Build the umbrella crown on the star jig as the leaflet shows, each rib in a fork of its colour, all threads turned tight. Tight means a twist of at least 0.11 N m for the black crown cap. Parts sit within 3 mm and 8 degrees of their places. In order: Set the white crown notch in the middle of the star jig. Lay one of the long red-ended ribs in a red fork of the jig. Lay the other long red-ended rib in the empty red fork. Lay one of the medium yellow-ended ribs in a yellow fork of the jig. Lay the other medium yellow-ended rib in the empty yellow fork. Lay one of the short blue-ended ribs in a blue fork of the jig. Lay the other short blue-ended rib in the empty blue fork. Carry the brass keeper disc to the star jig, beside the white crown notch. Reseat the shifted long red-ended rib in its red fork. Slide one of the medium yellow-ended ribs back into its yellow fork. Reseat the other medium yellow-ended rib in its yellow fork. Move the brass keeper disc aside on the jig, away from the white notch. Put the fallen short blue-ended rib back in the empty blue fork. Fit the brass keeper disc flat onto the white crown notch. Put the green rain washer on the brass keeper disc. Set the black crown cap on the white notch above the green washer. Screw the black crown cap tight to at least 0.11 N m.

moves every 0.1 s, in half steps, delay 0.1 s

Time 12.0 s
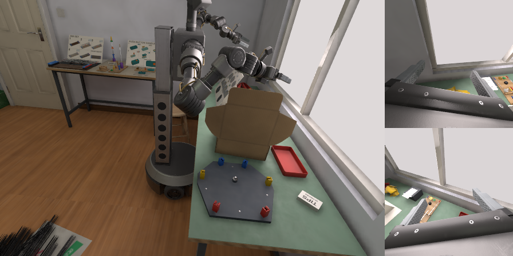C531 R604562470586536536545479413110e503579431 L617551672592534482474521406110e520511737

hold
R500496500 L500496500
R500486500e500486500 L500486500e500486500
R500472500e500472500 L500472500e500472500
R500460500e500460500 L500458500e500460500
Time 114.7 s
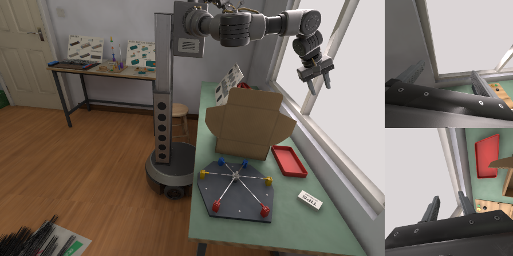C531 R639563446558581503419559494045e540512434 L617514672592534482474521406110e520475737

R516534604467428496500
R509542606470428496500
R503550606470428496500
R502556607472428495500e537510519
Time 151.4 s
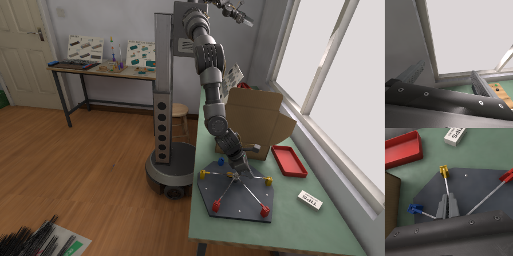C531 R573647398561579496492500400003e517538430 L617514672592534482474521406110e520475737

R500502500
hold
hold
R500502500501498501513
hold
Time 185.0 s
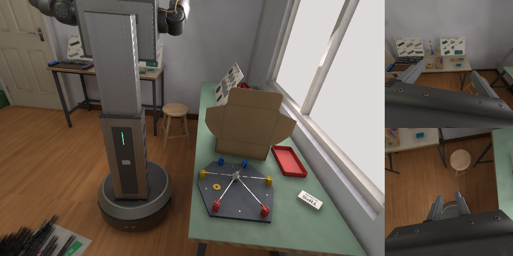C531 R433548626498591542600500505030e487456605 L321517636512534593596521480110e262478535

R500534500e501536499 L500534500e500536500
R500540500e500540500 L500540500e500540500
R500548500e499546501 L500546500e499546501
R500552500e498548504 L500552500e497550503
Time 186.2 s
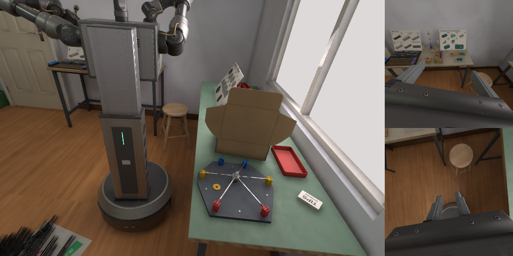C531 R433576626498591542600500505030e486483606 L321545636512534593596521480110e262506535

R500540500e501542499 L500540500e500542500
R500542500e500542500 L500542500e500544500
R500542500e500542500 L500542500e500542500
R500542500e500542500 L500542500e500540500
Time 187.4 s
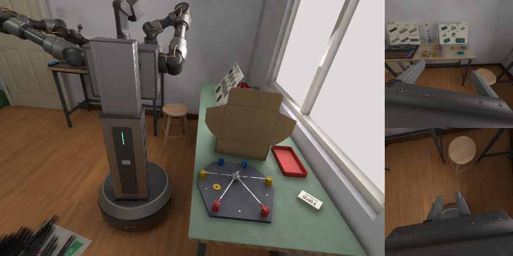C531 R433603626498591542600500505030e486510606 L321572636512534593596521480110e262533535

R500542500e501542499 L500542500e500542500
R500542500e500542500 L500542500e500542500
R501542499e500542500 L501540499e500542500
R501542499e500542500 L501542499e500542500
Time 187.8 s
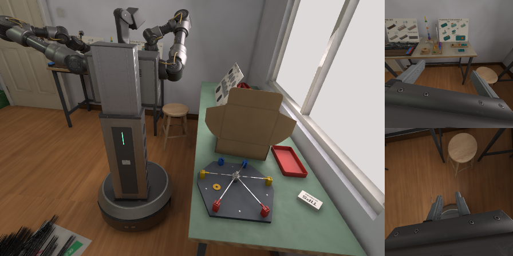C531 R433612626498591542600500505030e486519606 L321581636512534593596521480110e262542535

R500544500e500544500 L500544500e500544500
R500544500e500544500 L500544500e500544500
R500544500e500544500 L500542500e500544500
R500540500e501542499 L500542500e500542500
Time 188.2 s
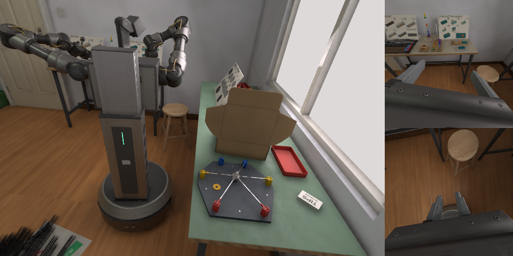C531 R433621626498591542600500505030e486528606 L321590636512534593596521480110e262551535

R500542500e500544500 L500544500e500542500
R500542500e500544500 L500544500e500542500
R500544500e500544500 L501542499e500544500
R500544500e500544500 L501542499e500544500
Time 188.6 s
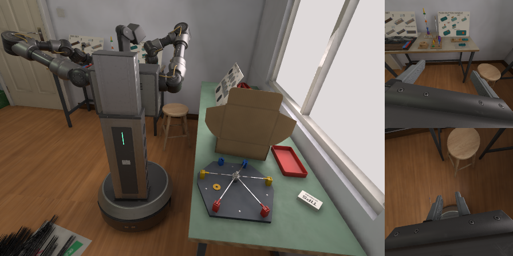C531 R433630626498591542600500505030e486537606 L321599636512534593596521480110e262560535

R501544499e500544500 L500544500e500544500
R500542500e500542500 L500542500e500542500
R500540500e501542499 L500540500e500542500
R500536500e503540497 L500536500e501538499
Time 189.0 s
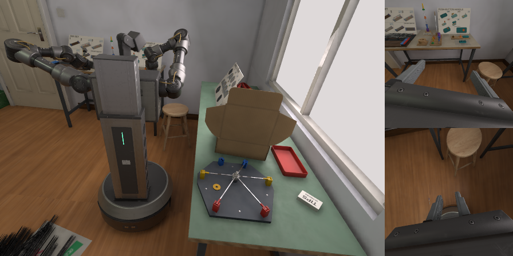C531 R433639626498591542600500505030e486546605 L321608636512534593596521480110e262569535

R501530499e505536493 L500532500e503534497
R500524500e503526494 L501524499e503526497
R500518500e500518497 L501516499e501518499
R500512500e500510500 L500510500
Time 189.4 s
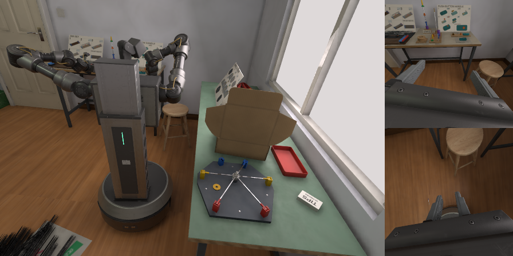C531 R433644626498591542600500505030e487552604 L321614636512534593596521480110e262575535

hold
hold
hold
hold
R500508500e501508501 L500506500e500506500
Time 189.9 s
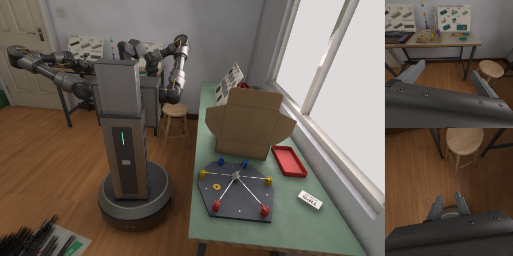C531 R433645626498591542600500505030e487552604 L321614636512534593596521480110e262575535

R500516500e501518501 L500516500e500516500
R500526500e500528500 L500528500e500526500
R500534500e500534500 L500536500e500534500
R500544500e499542501 L500544500e499542501
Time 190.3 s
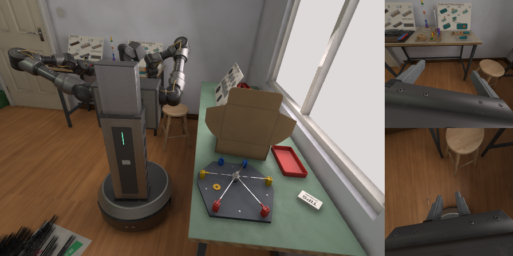C531 R433650626498591542600500505030e487558605 L321619636512534593596521480110e262580535

R501554499e497548506 L500552500e498550504
R500552500e498548504 L500550500e498550504
R500548500e500546503 L500548500e499548501
R500542500e500544500 L501544499e500544500
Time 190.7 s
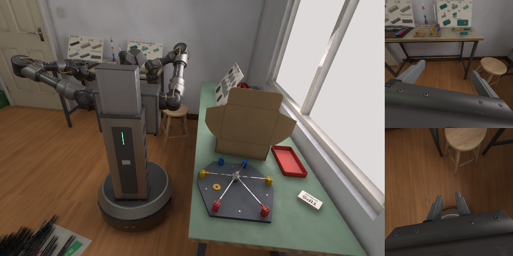C531 R433661626498591542600500505030e486568606 L321630636512534593596520480110e262591535

R500542500e501542499 L501542499e500542500
R501542501e501544499 L500542500e500544500
R501544501e500544500 L500544500e500546500
R500542500e500542500 L500542500e500542500
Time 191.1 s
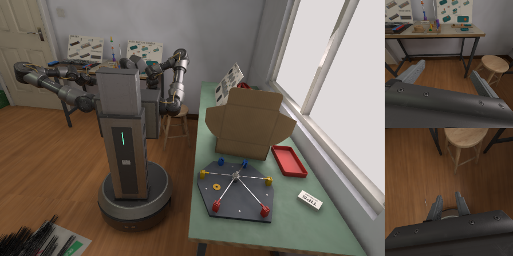C531 R433670626498591542600500505030e486577605 L321639636512534593596521480110e262600535

R500544500e499544501 L500544500e500542500
R500542500e500542500 L500540500e500542500
R501544499e500544500 L500542500e499544501
R500540500e501542499 L500540500e500542500
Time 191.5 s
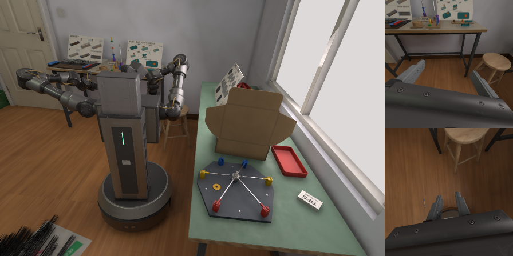C531 R434679626498591542600500505030e486586606 L321648636512534593596521480110e262609535

R500540500e500542500 L500542500e500542500
R500540500e501540499 L501540499e500540500
R500540500e500540500 L501540499e500540500
R500540500e500542500 L500540500e500540500
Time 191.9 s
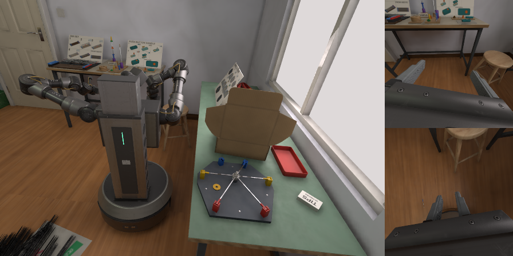C531 R433688626498591542600500505030e486595605 L321657636512534593596521480110e262617535

R500542500e500542500 L500544500e500542500
R500544500e500544500 L500544500e500544500
R501544499e500544500 L500544500e500544500
R501542499e500542500 L500540500e500542500
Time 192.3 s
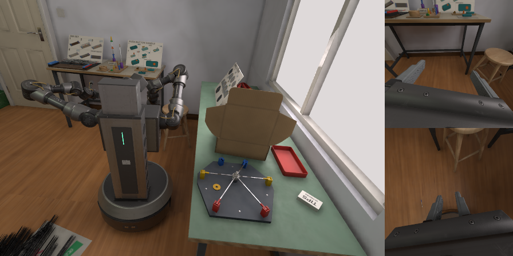C531 R433697626498591542600500505030e486604606 L321666636512534593596521480110e262627535

R500540500e500540500 L500540500e500540500
R500536500e500538497 L500536500e501538499
R500528500e505534493 L500528500e504532496
R500518500e505524493 L501518499e503522497
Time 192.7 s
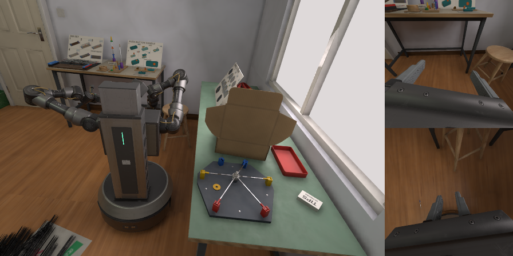C531 R433704626498591542600500505030e487612605 L321674636512534593596521480110e262634535

R500508500 L501508499e503508500
L500502500
hold
hold
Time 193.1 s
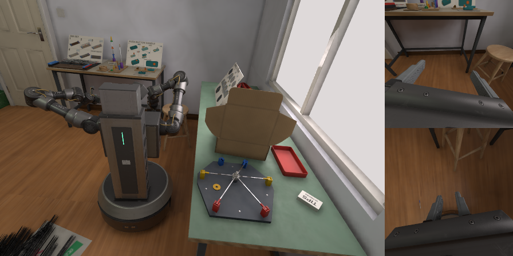C531 R433705626498591542600500505030e487613605 L321674636512534593596521480110e262636535

hold
L506540497492506480460
L512584492484512458460
L515616484479514444460
L521620476477512439460
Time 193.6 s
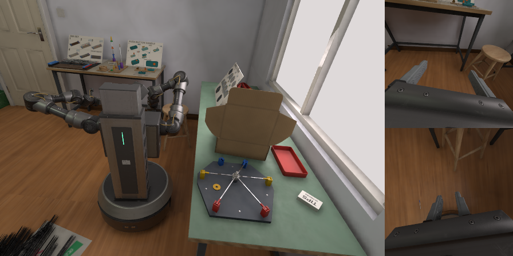C531 R433705626498591542600500505030e487613605 L322686635524537590597500474086e256656532

L526622466478506437460
L525622459479500441460
L525616453478494449470
L525614453478490458500e525624445
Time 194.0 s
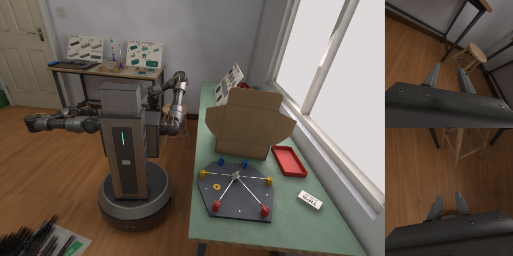C531 R433705626498591542600500505030e487613605 L327711628542536583586455475029e255691522

L523616454479488465500e535612444
L521618454480484472500e546610437
L521622454481482479500e557610435
L520624457482482486500
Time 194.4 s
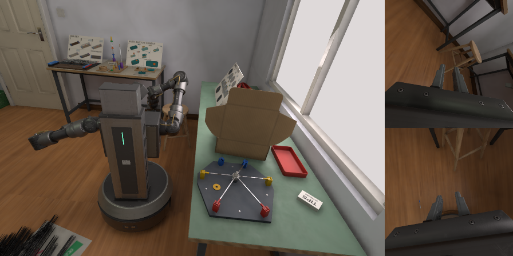C531 R433705626498591542600500505030e487613605 L332736618543538582574433492020e265715509

L515628462483484496500
L510628469486484505500
L508634476487486515500
L504634483486490523500
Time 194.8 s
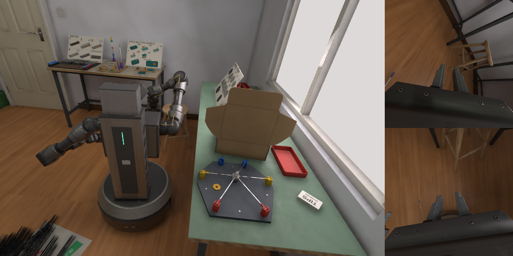C531 R433705626498591542600500505030e487613605 L335763611533546582573432508020e282735497

L497634494484494533500
L494632503482500540500
L489632512481508544500
L486632521478514550500
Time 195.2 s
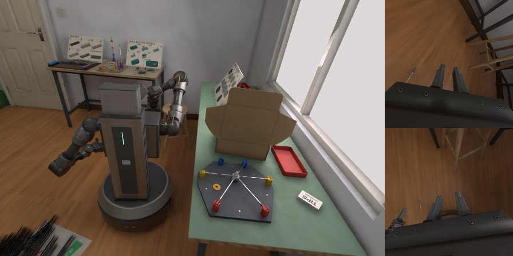C531 R433705626498591542600500505030e487613605 L334791610518561577587454517020e297749497

L480628529476520551500
L480622532475524550500
L482610527478524541500
L486596521484518530500
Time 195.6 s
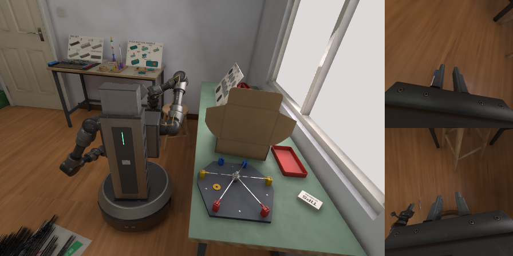C531 R433705626498591542600500505030e487613605 L331818616504577564599489507020e303756512

L492570512491510517500
L497544506495504507500
L500518500
hold
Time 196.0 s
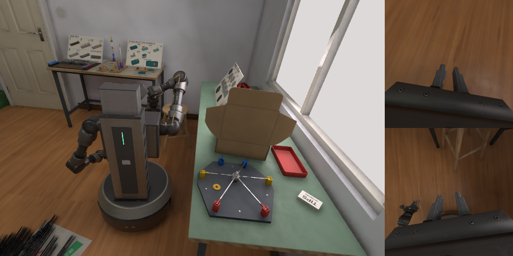C531 R433705626498591542600500505030e487613605 L329831618499581559600500501020e306758518

hold
hold
L499516496
L496532493e513506496
